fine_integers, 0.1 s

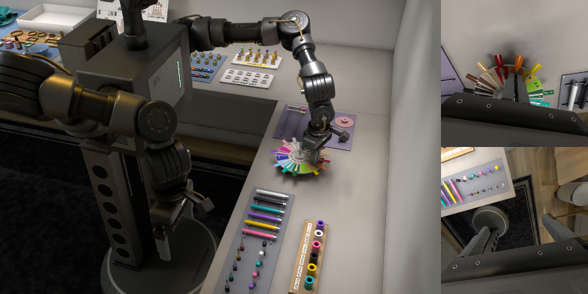R 369 -461 285, 0 0 -100, 0 -100 0, 110. L 577 137 53, 0 0 -100, -36 -93 0, 4. Base. Camera 692 -995 1023, -29 72 -63, 94 34 -3
36881,-46137,28451,-31415,3,-3,11000,57707,13732,5303,-30876,5689,32,393,0,0,0

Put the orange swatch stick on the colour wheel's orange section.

36874,-46141,28448,-31416,3,-6,11000,57743,13698,5306,-30879,5696,24,1393,-2,0,-1
